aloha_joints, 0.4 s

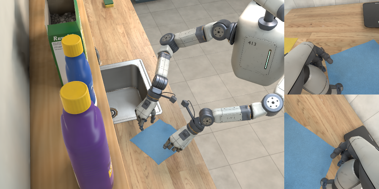R joints 17 63 -29 100 38 -57 46, 466 -355 964, 0 1 -100, 96 -27 0, 32, tips 15 14 124, 15 79 125, 6 44 74, -10 40 66, -21 39 60. L joints 62 -7 -82 53 45 -39 60, 514 -205 972, -11 -42 -90, -96 28 -1, 32, tips 15 -15 124, 15 -79 125, 6 -44 74, -10 -40 66, -21 -39 59. Torso joints 708. Camera 1344 211 2183, -60 -40 -70, -52 86 -5
[1.079, -0.126, -1.429, 0.918, 0.790, -0.688, 1.054, 0.33, 0.015, -0.015, 0.124, 0.015, -0.079, 0.125, 0.006, -0.044, 0.074, -0.010, -0.040, 0.066, -0.021, -0.039, 0.059, 0.295, 1.102, -0.503, 1.744, 0.659, -0.997, 0.798, 0.33, 0.015, 0.014, 0.124, 0.015, 0.079, 0.125, 0.006, 0.044, 0.074, -0.010, 0.040, 0.066, -0.021, 0.039, 0.060, 0.708]

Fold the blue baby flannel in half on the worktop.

[1.017, -0.144, -1.441, 0.852, 0.745, -0.619, 1.054, 0.33, 0.015, -0.015, 0.124, 0.015, -0.079, 0.125, 0.006, -0.044, 0.075, -0.010, -0.040, 0.066, -0.021, -0.039, 0.059, 0.271, 1.045, -0.523, 1.671, 0.593, -0.940, 0.809, 0.33, 0.015, 0.014, 0.124, 0.015, 0.079, 0.125, 0.006, 0.044, 0.075, -0.010, 0.040, 0.066, -0.021, 0.039, 0.060, 0.708]
